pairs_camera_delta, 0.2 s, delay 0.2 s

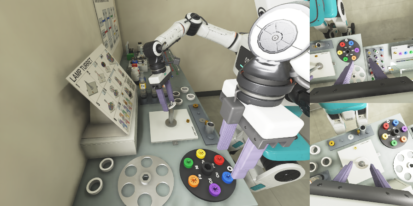R 66 5 705, 29 84 45, -43 54 -72, 68. L 169 123 330, 4 81 58, 7 58 -81, 60. Base. Camera 547, -5 -81 -58

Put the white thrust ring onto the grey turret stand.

R: position x=-1 y=-1 z=+0 rotation rx=+0.3 ry=+0.2 rz=-0.3 grip=-39 | L: position x=+0 y=+0 z=+0 | base forward=+0 left=+0 turn_left=+0.0
